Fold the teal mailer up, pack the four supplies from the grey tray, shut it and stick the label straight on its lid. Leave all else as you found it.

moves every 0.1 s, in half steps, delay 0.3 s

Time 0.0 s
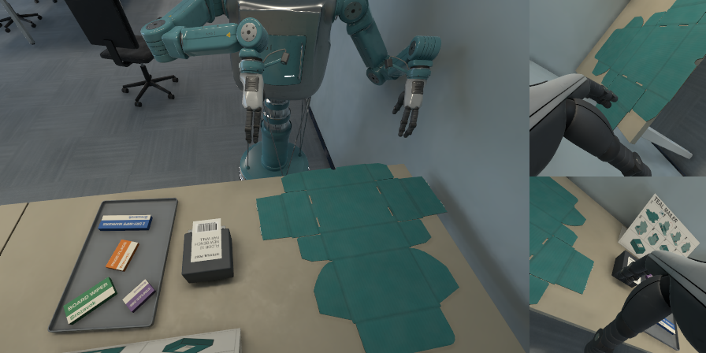C552 R494616388500600500489500401096t515488623i521606624m504606625e428579436 L614635415500600500511500599096t515512623i521394624m504394625e622631494

hold
R500492500e505516502 L500494500e509486507
R501476502e516534509 L500478500e523462515
R501462502e524536514 L501462502e530440519
R501460502e530528519 L501458502e528432519
R500468500e533526520 L500466500e524438519
R503490501498500501500e490472495 L499498498
R501476504 L499494498
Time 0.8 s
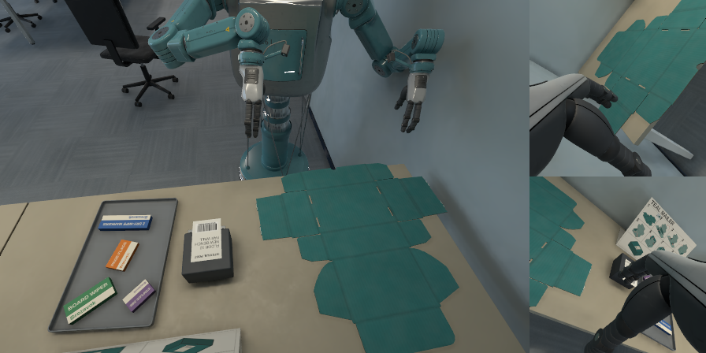C552 R494610388500600500489500401096t515488623i521606624m504606625e431584437 L614629415500600500511500599096t515512623i521394624m504394625e626624496

hold
hold
hold
B501499502
B505496509
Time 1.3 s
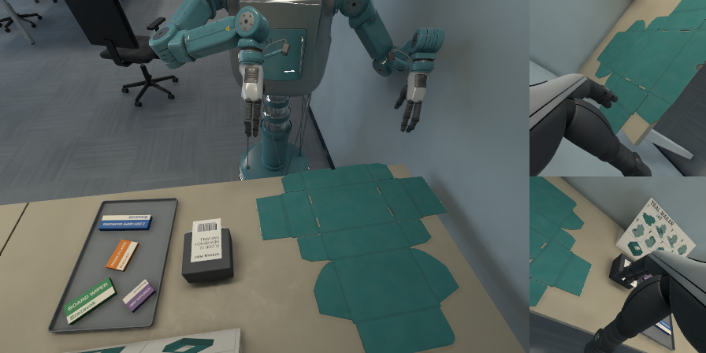C552 R494610388500600500490500401096t515488623i521606624m504606625e431584438 L614629415500600500511500599096t515512623i521394624m504394625e626623496

R500500500 B511491520
B518485531
B524480540
B529476549
B534473558
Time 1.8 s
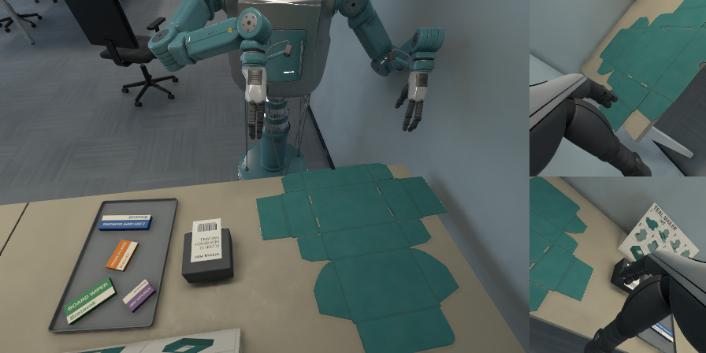C552 R497610384500600500494500400096t515488623i521606624m504606625e432584433 L615630417500600500507500600096t515512623i521394624m504394625e624623497

B538471565
B541469569
B543467573
B544466576
B545466576
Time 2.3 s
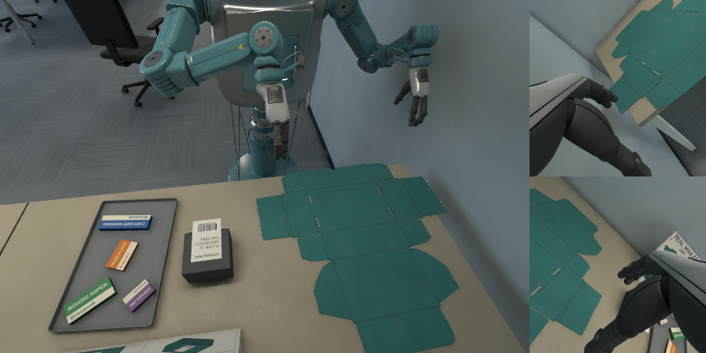C552 R511610365500600500515500401096t515488623i521606624m504606625e436584401 L619629422500600500485500599096t515512623i521394624m504394625e612623503

B544466575
B543467573
B540469569
B537472563
B532475555
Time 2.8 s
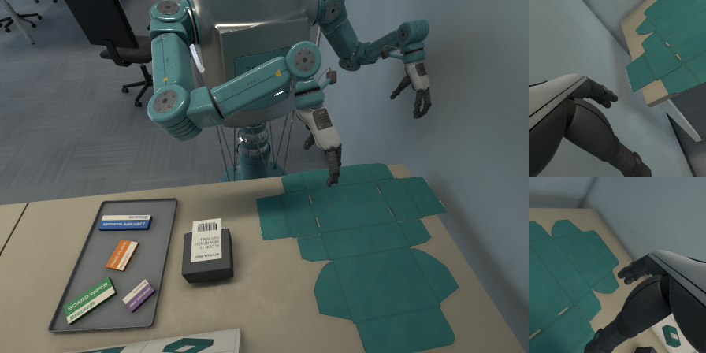C552 R536610346500600500543500410096t515488623i521606624m504606625e454584359 L623630432500600500457500590096t515512623i521394624m504394625e592623507

B527478547
B522482539
B517486529
B510491518
B504496508
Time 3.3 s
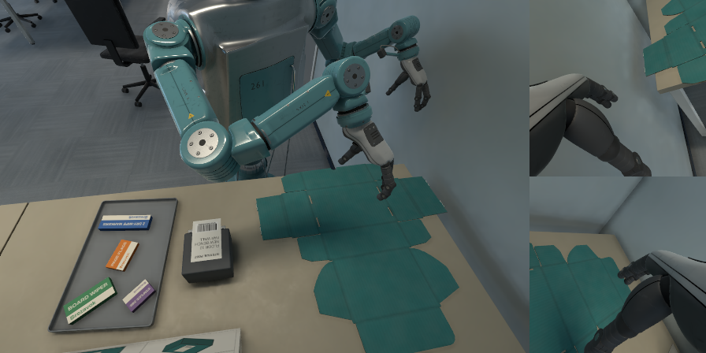C552 R558610337500600500562500422096t515488623i521606624m504606625e476584330 L624630440500600500438500579096t515512623i521394624m504394625e577623506

hold
hold
hold
hold
hold
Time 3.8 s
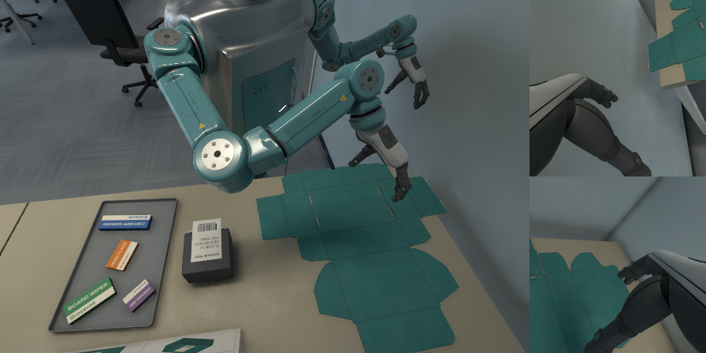C552 R562610336500600500566500425096t515488623i521606624m504606625e483584323 L624629442500600500435500576096t515512623i521394624m504394625e573623505

R492512503499502498500 L498504488500504500500
R483526506497504499500 L493510470497506499500
R469548509495508498500 L489518447495512498500
R460566513492512496500 L484526427495518498500
R452578515492514495500 L480530416495520498500
R449582519492516495500 L480532411493520498500
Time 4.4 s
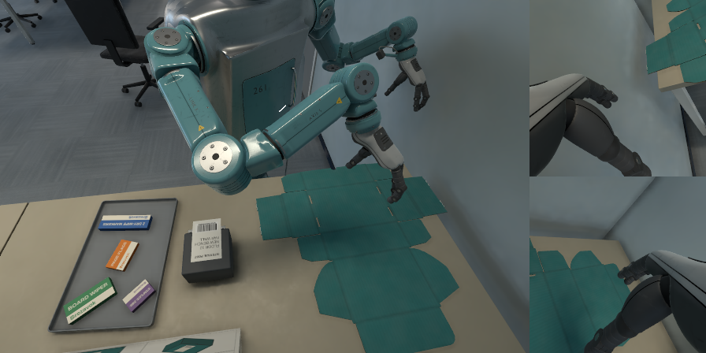C552 R561613336501600499565499424096t515488623i521606624m504606625e482586323 L623631438500600500436500577096t515512623i521394624m504394625e573624504

R447584517492516495500e466546506 L480532409493522498500
R449584517492516496500e467544508 L479532408493522498500
R449584517492514496500e467546514 L479532408492522496500
R449582517492514495500e468548518 L480532409492522496500
R451580518492514495500e471544519 L480532409492522496500
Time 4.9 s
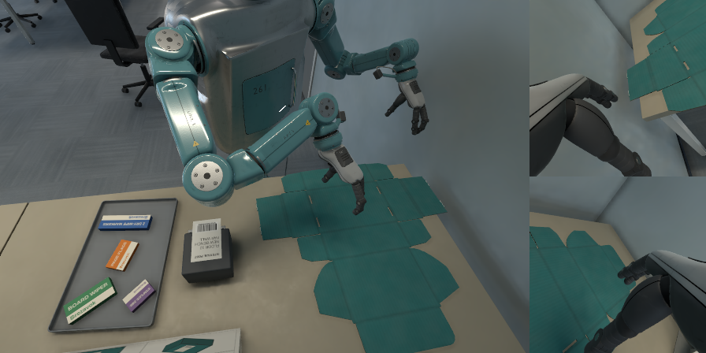C552 R548633340505599491554490416096t515488623i521606624m504606625e473599323 L618639416501600495452505587096t515512623i521394624m504394625e576627495

R455574516492514496500 L482532409491520499500
R465554510495510498500 L480532409491520499500e496514436
R479536506497506499500 L480532409492522496500e496512436
R490518502497504499500 L480532409492522496500
L480532411493522498500
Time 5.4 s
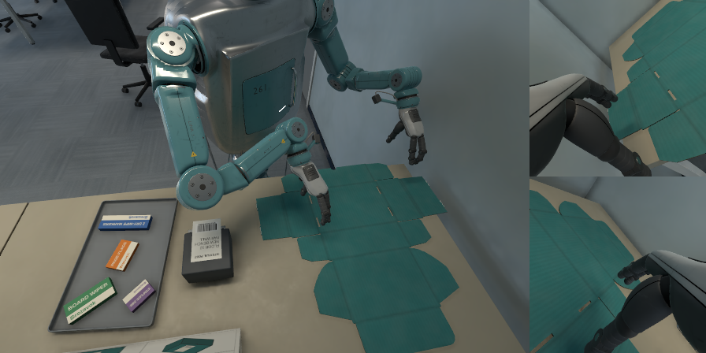C552 R535655344508598483541481411096t515488623i521606624m504606625e464611328 L613647391502599488470512595096t515512623i521394624m504394625e578631479

L481530413493520498500
L484528421493518498500
L487520441495514498500
L493512462497508497500
L496506482497504499500
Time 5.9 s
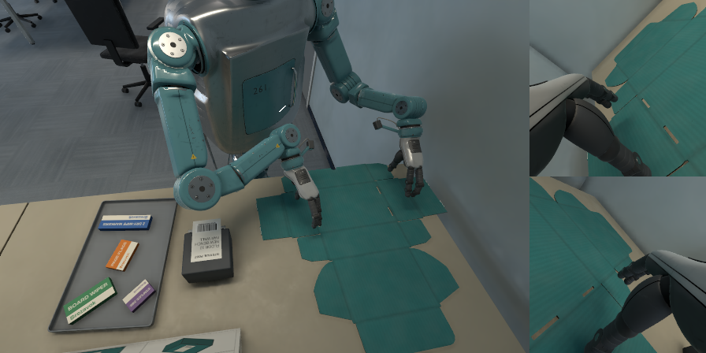C552 R532660345508598480538479410096t515488623i521606624m504606625e462614330 L607656366501598482490518598096t515512623i521394624m504394625e578632461

hold
hold
hold
Lt505497501i500497499m500499500
Lt534476501i501487494m500492499
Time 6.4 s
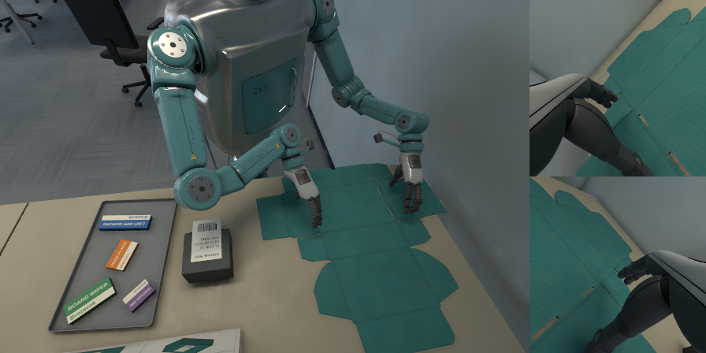C552 R532659345508598480538479410096t515488623i521606624m504606625e463614330 L605659357501598479498521598096t515512623i521394624m504394625e578631454

Lt557446489i503478488m500478495
Lt554420469i505468477m500465486
Lt517410453i504474479m500468483
Lt486431460m500479486
Li501494494m500489491
Lt484486493i501496496m500494494
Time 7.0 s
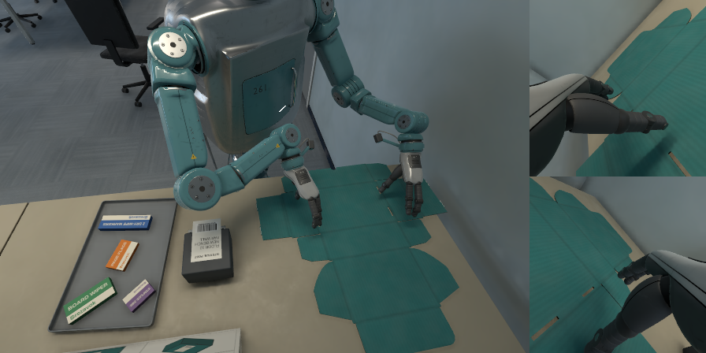C552 R532659345508598480538479410096t515488623i521606624m504606625e463614330 L605659357501598479498521598078t571466615i524374614m504372621e578631454

Lt492495498i501497496m500495495
Rt505503501i500503499 Li501497496
Rt534524501i501513494m500508499
Rt557554489i503522488m500522495
Rt554581469i505532477m500535486
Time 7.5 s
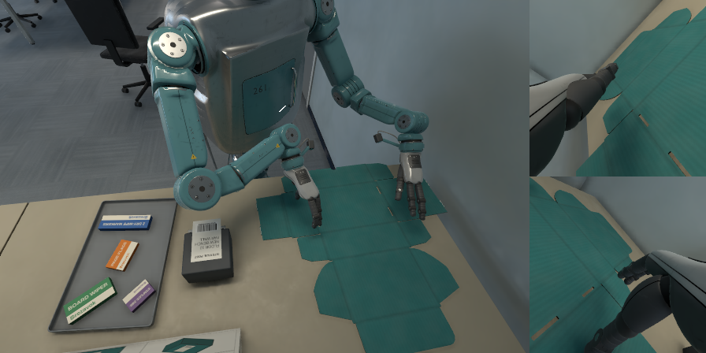C552 R532659345508598480538479410096t515488623i521606624m504606625e463614330 L605659357501598479498521598029t558397575i526359600m504349604e578631454

Rt517590453i504526479m500532483
Rt486569460m500521486
Ri501506494m500511491
Rt484514493i501503496m500506495
Rt492505499i501503496m500505495
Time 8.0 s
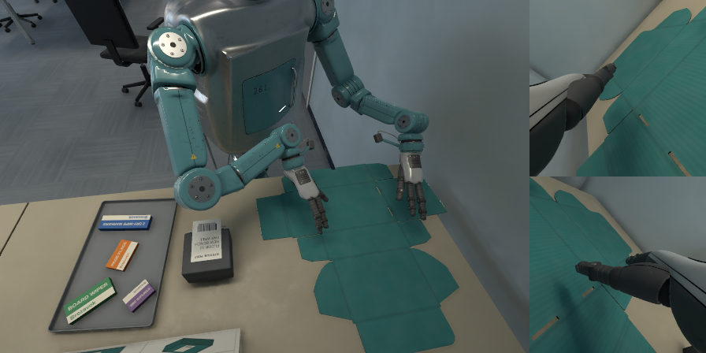C552 R532659345508598480538479410058t581565597i525636606m504639614e463614330 L605659357501598479498521598029t556396575i527359600m504347602e578631454

R500506500 L500506500
R500518500 L500518500
R501534502t501500500 L500534500
R500546500t501500499 L500546500
R498552501 L500552500
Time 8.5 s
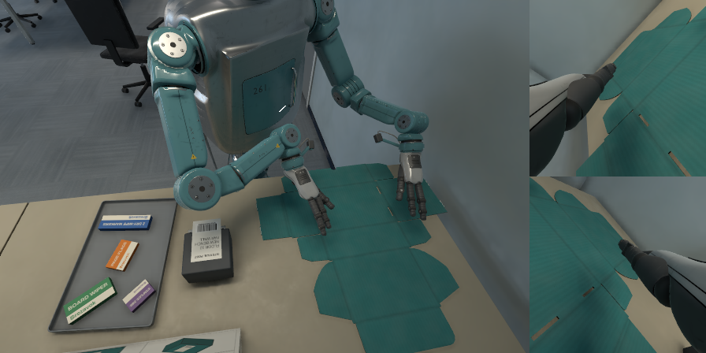C552 R532660345508598480538479410028t557603575i526640601m504652603e462614330 L605660357501598479498521598029t556396575i527359600m504347602e578631454

R500552500t501500499e499512509 L501554502
R500548500t499500500e501508508 L501548502
R500538500 L500538500
R501530502 L500528500
R501522502 L500524500
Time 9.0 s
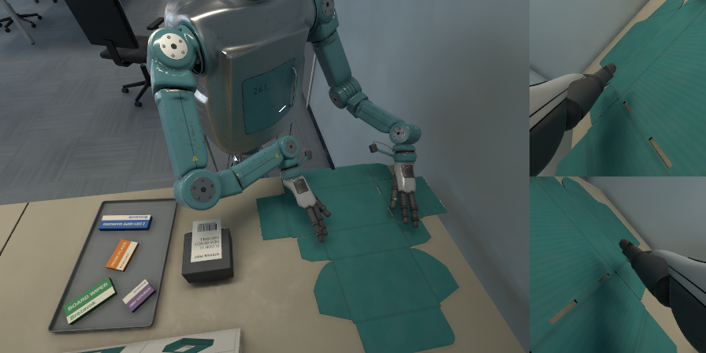C552 R532672345508598480538479410028t557604574i526640601m504653602e461618333 L605672357500598479498521598029t556396575i527359600m504347602e576632454

R500516500 L500518500
R500514500i500503497 L500512500
R499512496501498502500i500502497 L499512503500498500500i500498498
R498508490503492501500i500502497m501499501 L496510508503494501500i500498497m501501501
R499504479503486501500 L491506516503486501500
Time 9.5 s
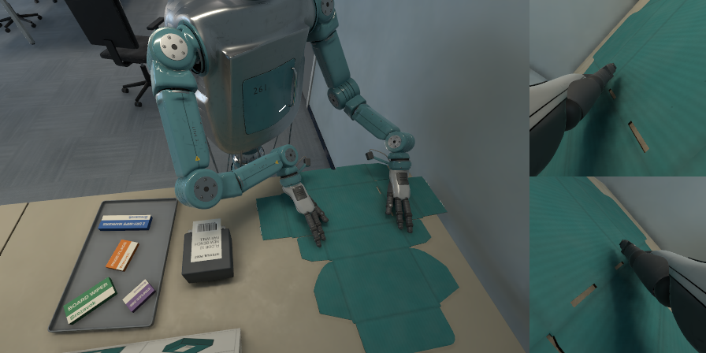C552 R532679345508598480538478410028t556604574i526641600m504653602e461620335 L605679357501598479498521598029t556396575i527358599m504346602e574633454

R497504469503478501500i501502497 L484504527503478501500i500499498
R498504458503470503500m501498503 L475504537504470499500m501503503
R499504451503464503500m501498503e463454458 L469506543504464499500m500503504
R505504449503460503500i501501497e464450460 L464506547503460501500i501499497e425528540
R507504450503460503500i501501496e466452466 L462506548503460501500i501499497e432520542
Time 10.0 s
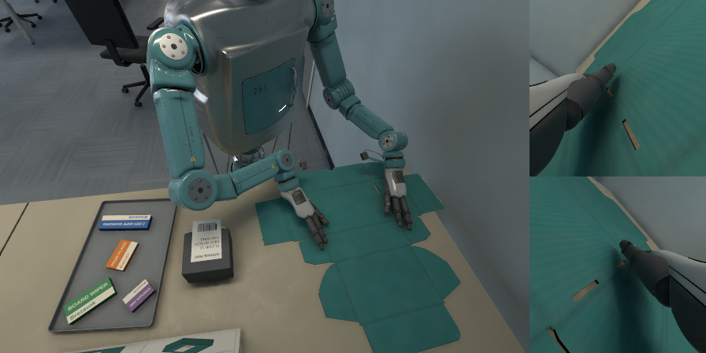C552 R532680341511597480547477415030t556604574i526643598m504654600e458617332 L603680360502598478488522597031t556396575i526357597m504345600e570636458

R510504456503462503500m501497504e473458472 L463504543504462501500i501499497m500504505e438514535
R512502462505466502500i501502495e481464477 L462504535503466501500i500499496e441510526
R511502471505474502500i500500499m501497504e488472485 L470504528503472501500i500498495e453506517
R508502480503482501500i500500501m501497503e497480491 L477504519503480501500i500497495e469502509
R504492488501488502500i500500502m500497503 L487492511i500500501m499504505e492500507
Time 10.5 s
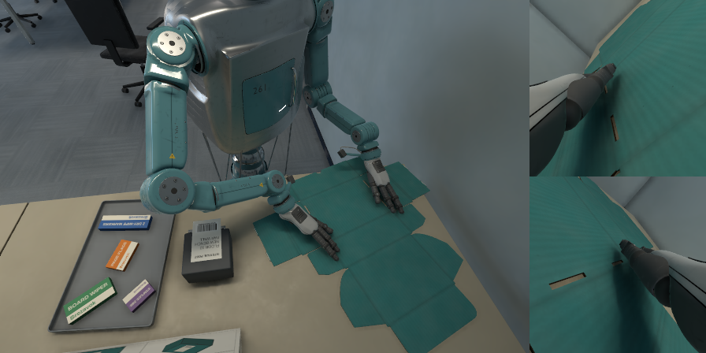C552 R534680329516597484573477436031t556604574i527644595m504655600e449606323 L594680371510598480456522587031t556396575i527356597m505345600e552642468

R502472495i500499502 L496472506503496501500i500502504e518498508
R502446499i499499503m500497503 L501446502m499504504e541494506
R500418500m499500500 L500418500m500501500e542494498
R500416500 L500416500m500498498e530496489
R500432500i500500499m499502498 L500432500m500497497
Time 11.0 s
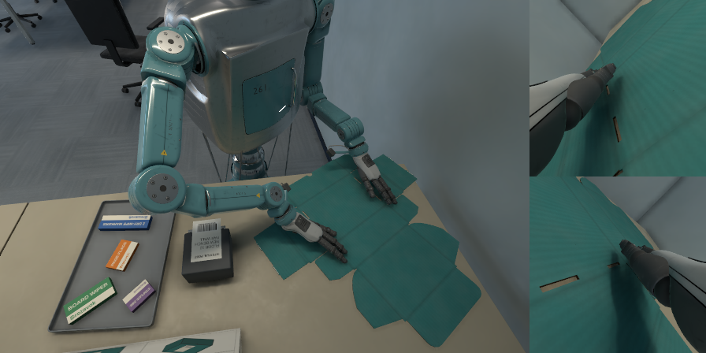C552 R535678325518598488582478448030t556604574i527645595m505653603e447600320 L589678376512598482444521580030t556396575i527355595m504348604e546643472

R500458500m500501499 L500458500
R500482500 L500482500
Ri500501498 Lm500501500
hold
Lm500501500
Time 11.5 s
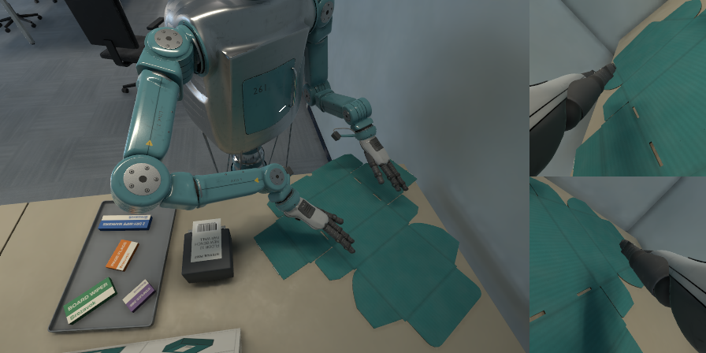C552 R535660325518598488583479448029t556604574i526643598m504653602e444591316 L589660376512598483443521580029t556396575i527356597m504348604e553642470

R499512504502504499500 L505512496500504500500m500496495
R496534512502510499500 L516534490500510500500
R495556517500516500500 L524556485500516500500
R495574521498520501500e527554522 L527572482500520500500
R494570519500518500500e525548523 L522570485500516500500
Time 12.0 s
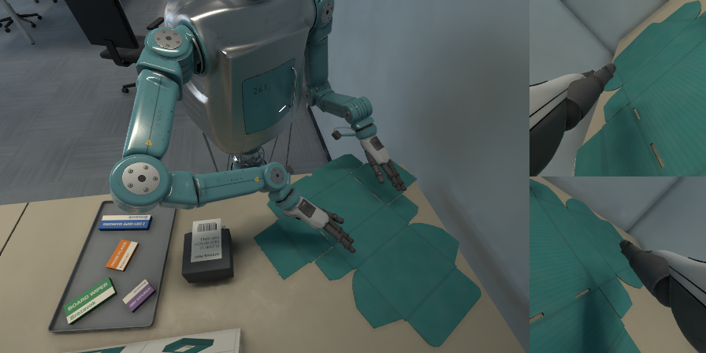C552 R535660325518598489582479447029t556604574i526641600m504653602e444591316 L589660376512598483444521580027t556396575i527356597m504352609e554642470

R495550510 L511550494500508500500
R499532503 L501532497
R500524500 L500524500
R500518500 L500518500
R500514500 L499518503m500497496
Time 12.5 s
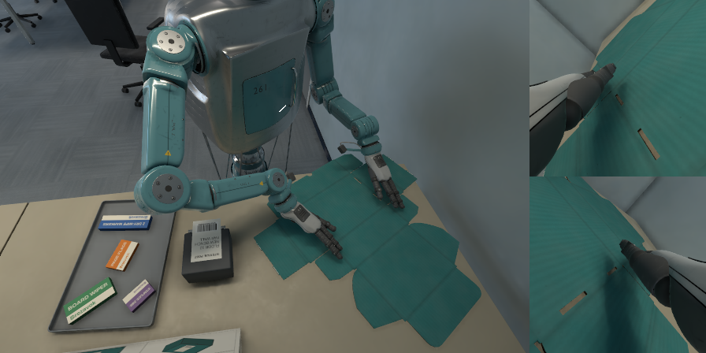C552 R534676329516598486574479436029t556604574i526641600m504653602e449603321 L595676372509598482455520587028t556396575i527356597m504350606e560640471

R500512500i501502497 L497516503501498502500
R502510495501496502500 L495512504503496501500m500499498
R505508490501490502500i501502498 L490508508503492503500m500500499
R505506485501486504500i501502497m501498502 L484506514503486503500m500503503
R506504483501484504500m501497503 L479506518503484503500m501501500
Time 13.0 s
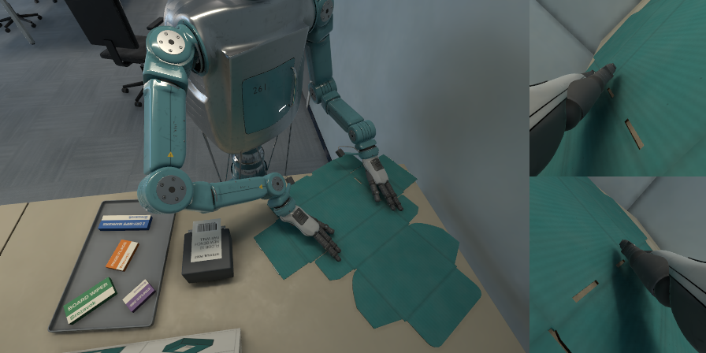C552 R534680329517598486574478436030t556604574i526643598m504655600e449605322 L594680372510597480455523587030t556396575i527356597m504346601e559640472

R506504483503482503500i501501498 L475506520505482502500m500504502e462508506
R505504485503484503500i501501497m501497504 L478506516505484502500m500501499e472504506
R504504488503488503500i501501497 L485506512503488501500m500503501e485502505
R502494493501492504500i501501497m501497504 L490494508503492501500m500502499e503500508
R501474497i501501496m501496504 L495472504m501503502e518498504
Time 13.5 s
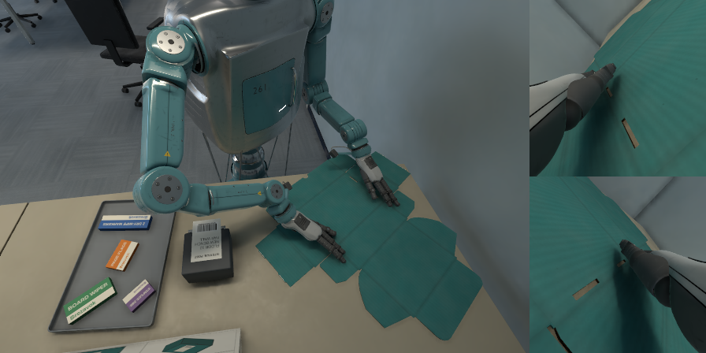C552 R536680326519597487581477446030t556604574i526643597m504655600e448603321 L590680375512597481445522581031t556396575i527356596m504344600e550642473

R502444499i501503495e498458482 L500442500m500502503
R500418500i500502497m500500499e492444477 L500418500m500497499
R499416498i499499501m499502498 L500416500m500498500
R500432500i499498503 L500432500m500500502
R500456500 L500456500
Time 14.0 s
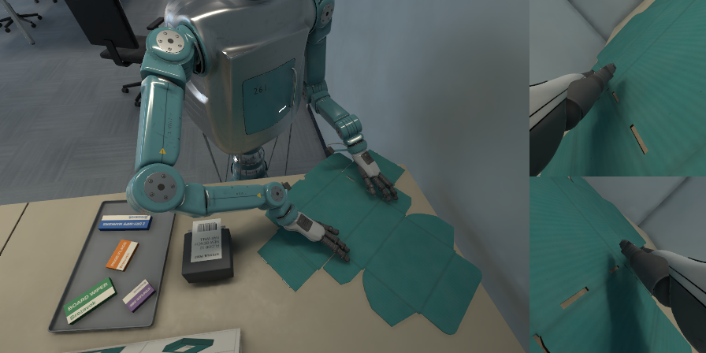C552 R537674324519598489584478450029t556604574i527644595m505651604e447597318 L588674377513598483441521578030t556396575i527356597m505347600e551642474

L500480500
hold
R501500502
hold
hold
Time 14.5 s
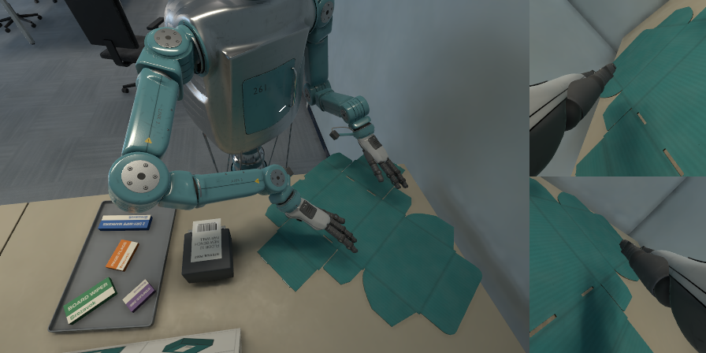C552 R536659324518598489584479450030t556604574i527644596m504653602e444589315 L588659377513598483440521578030t556396575i527356597m504346602e554642471

Lt503502500i499502502m500501501
Lt518518510i496510510m499523517
Lt522547529i492518517m499570522
Lt501575544i490527521m501601490
Lt458592541i492527517m502582459
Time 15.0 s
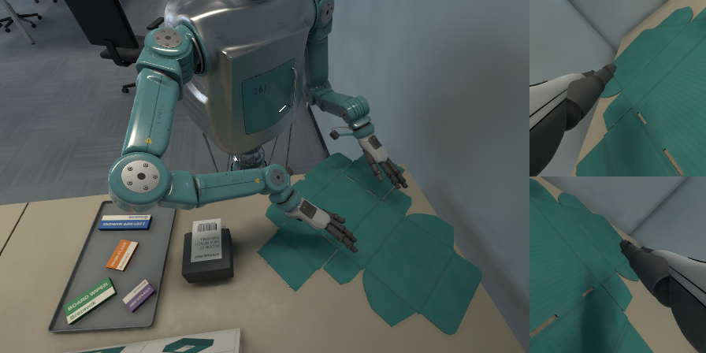C552 R536659324518598489584479450030t556604574i527644597m504653602e444589315 L588659377513598483440521578030t557397575i526358598m504347603e554642471

Lt441576524i496522511m503542451
hold
Lt480521497i500505502
Lt491508498
Lt495503499
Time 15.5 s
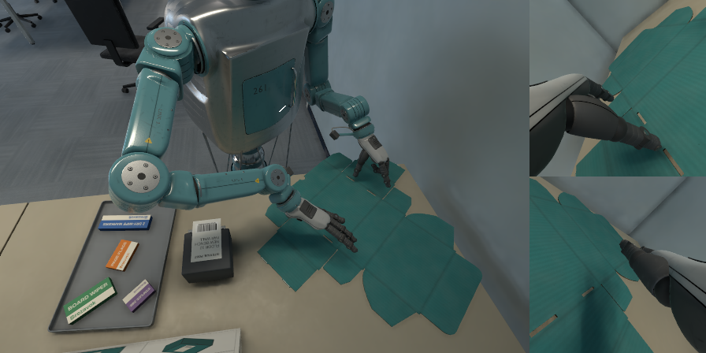C552 R536659324518598489584479450030t556604574i527644597m504653602e444589315 L588659377513598483440521578061t531499626i515392623m506455579e554642471

Rt504498502i499498503m500499502
Rt520479513i496489511m499478516 Lt498500500
Rt520450531i492478519m500424519
Rt497422545i491470522m501397485
Rt453408539i493472517m503418455
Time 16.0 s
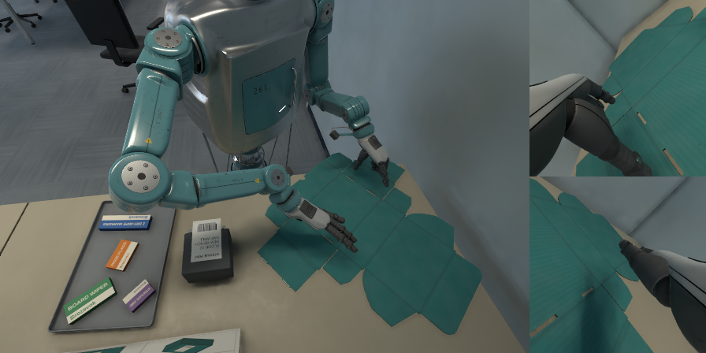C552 R536659324518598489584479450030t558602575i526643598m504652603e444589315 L588659377513598483440521578072t516512623i515395624m506456575e554642471

Rt445432522m502463453
Rt455459505i498491504
Rt479481497m500499493
Rt490491497
hold
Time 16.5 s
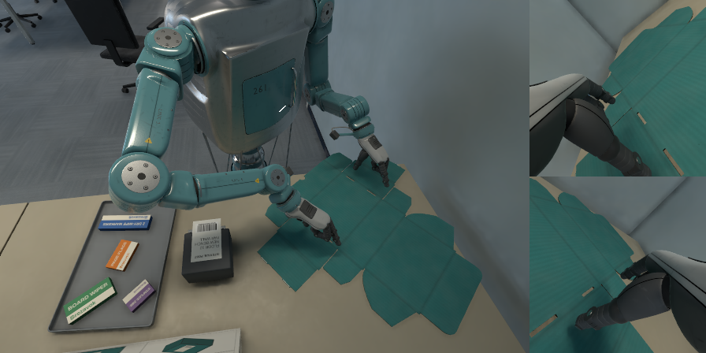C552 R536659324518598489584479450060t530501626i516607623m506544578e444589315 L588659377513598483440521578072t515512623i515395624m506456575e554642471

Rt498501500i500499500 Lt500499500i500505501
R496502501501496502500t499507501i500494502 L499500504500504500500t500494501i500512501
R489502504499492503500t500513501i500489501 L498502511502508499500t500489501i500516498
R474502511497486503500t500514499i500485498 L495504521504516499500t500486501i500514494
R462504518496478506500t500512494i500488496 L490504531506526498500t500488497i500513486
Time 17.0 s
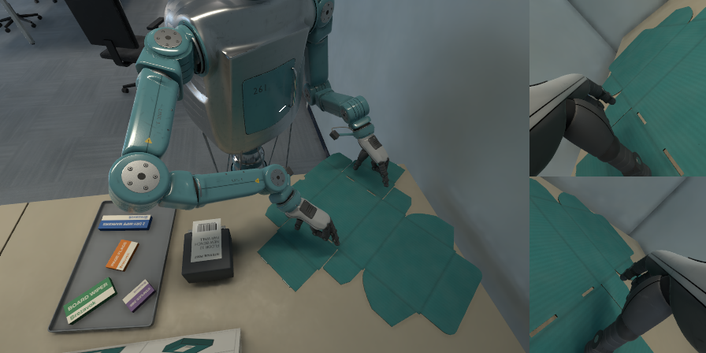C552 R536659324518598489584479451070t515489623i515605624m506544574e444589315 L588659377513598483441521578069t515511623i516398624m506456575e554642471

R455506523496470508500t500512487i500489489e465476498 L488502538505532496500t499488490i500510485
R451506524496468508500t500511484i500489484 L488504543507532495500t500487483i499504492
R448506526496468508500t501510493i500493496 L488506543508532497500t501490487i500501498
R448506527495468510500t500499500i500501499 L488506543508534497500t500493501i501508497m500500498
R450506527495468510500t500501497i500499496 L490504544508534497500t500501500i501502498m501500500
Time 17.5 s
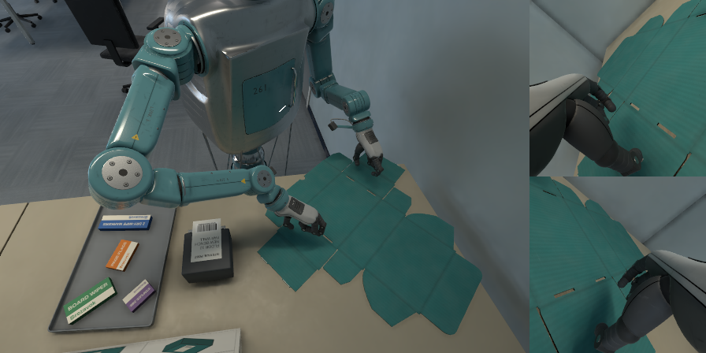C552 R527661329515598489593482469038t516511616i515584618m506544574e438585315 L586660385512598485459519589038t515491619i516421610m506456575e560639481

R451508524496470508500t499507497i501490495m500500498 L490504544508534497500t499498499i500502500m500500499
R459516521496474508500t501518494i503481493m500500497 L488506543508534497500t500500493i500496500m500500501
R471528521498478505500t500500498i500501498m501500500 L487506541505534496500
R487530516499486503500m500500502 L487514535506528498500
R495526510m500500502 L488524526506522498500
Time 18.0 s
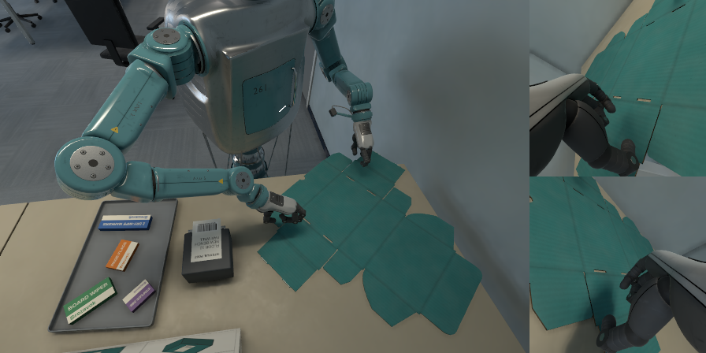C552 R513662336511599489599489498025t516519609i516574609m506544573e428580316 L583662397511599488490513599028t516484611i516424609m506456574e571629496

R500518506 L490530512504514499500
Rt500498500e511498496 L492528503
L496518499500502500500
L497508499
hold
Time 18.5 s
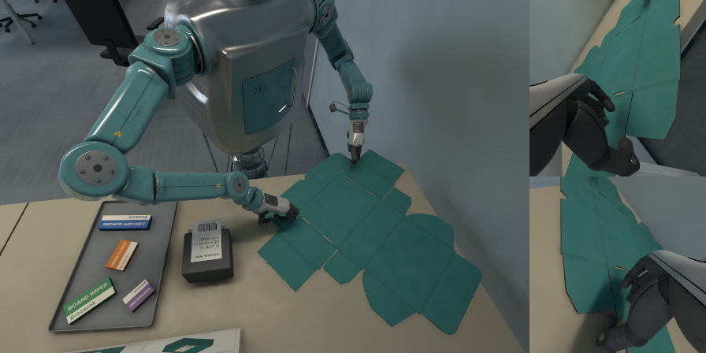C552 R511669339510599489599490506029t516517607i516578607m506544574e427583317 L580667404511599490511509599030t516484607i516422608m506456574e578621504

hold
hold
Re491510505
Re481522511
R499500498e474530516
Re475532518
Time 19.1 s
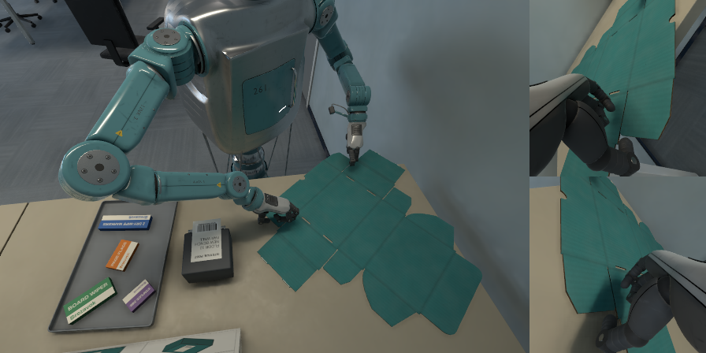C552 R511669339510599489599490506030t516516607i516578607m506544574e428582316 L579669404511599490511509599030t516484607i516422608m506456574e577621504

Re475530518
Re477530519
Re479528518
R500500500498500501500e480530520
Re480532522
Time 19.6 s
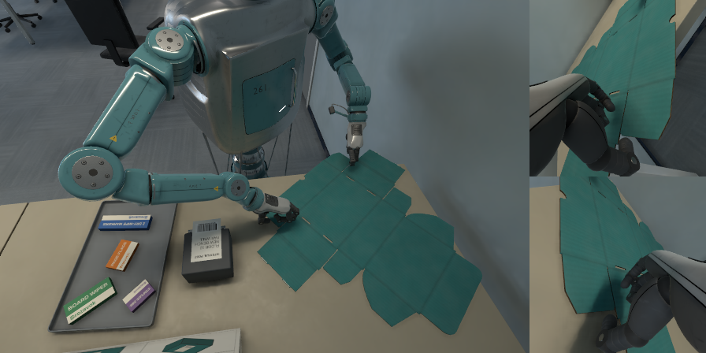C552 R511669339510599489599491506030t516516607i516578607m506544574e422589320 L579669404511599490511509599030t516484607i516422608m506456574e577621504

Re480532522
Re483532523
Re484532525
Re484532527
Re487528524
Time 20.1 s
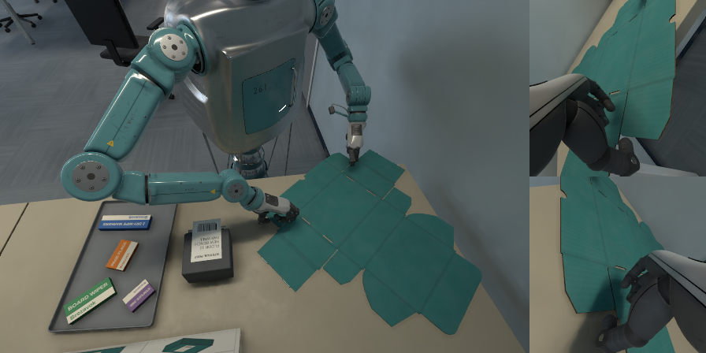C552 R511669339510599488599491506030t516516607i516578607m506544574e417597325 L579669404511599490511509599030t516484607i516422608m506456574e577621504

R500500500500500500500
hold
hold
hold
R500504500 L500502500
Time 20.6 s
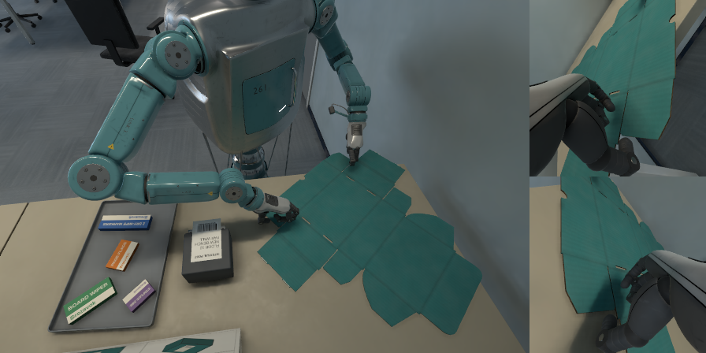C552 R511669339510599488599491506030t516516607i516578607m506544574e413604331 L579669404511599490511509599030t516484607i516422608m506456574e577621504

R500508500 L500508500
R500512500 L501512502
R500512500 L501512502
R500512500 L502512499
R500510500 L500510500
R500510500 L500508500
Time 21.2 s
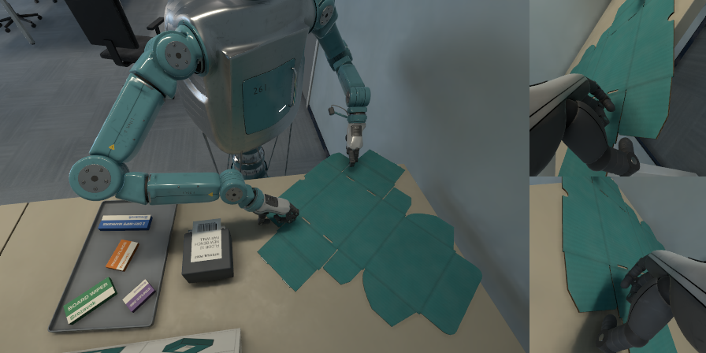C552 R511670339510599488599491506030t516516607i516578607m506544574e414604331 L579670404511599490511509599030t516484607i516422608m506456574e577622504

R500510500 L500510500
R500500500 L500498500
hold
hold
hold
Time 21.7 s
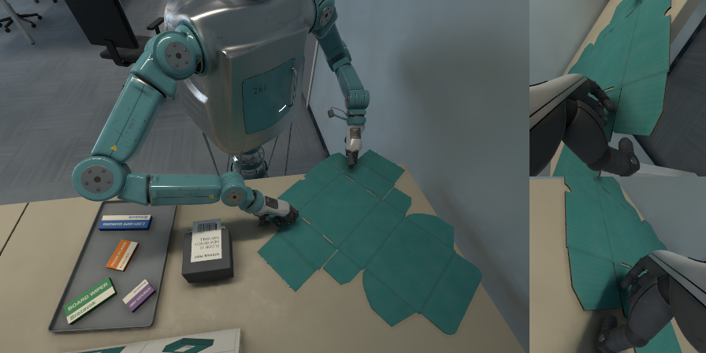C552 R511672339510599488599491506030t516516607i516578607m506544574e414606332 L579673404511599489511509599029t516484607i516422607m506456574e576622504

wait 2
R501502502 L501502497
R503502503 L501504496
R508502505 L495502493
R510502509 L493500492
R510502509t501500500 L491500493
